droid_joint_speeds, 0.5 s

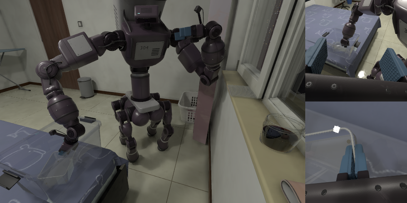R joints 26 75 -52 88 -145 67 152, 388 -625 276, -18 -57 -80, -96 29 1, 3. L joints 65 30 -1 130 -67 77 -32, 498 50 872, -35 -93 -11, -91 36 -18, 94. Torso joints 117. Camera 1159 -421 882, -81 39 -43, 44 90 -2

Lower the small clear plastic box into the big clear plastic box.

[0.02, -0.13, -0.01, -0.17, -0.03, -0.06, -0.04, 1.00, 0.00, 0.00, -0.01, -0.01, -0.01, 0.00, 0.00, 0.00, 0.000]
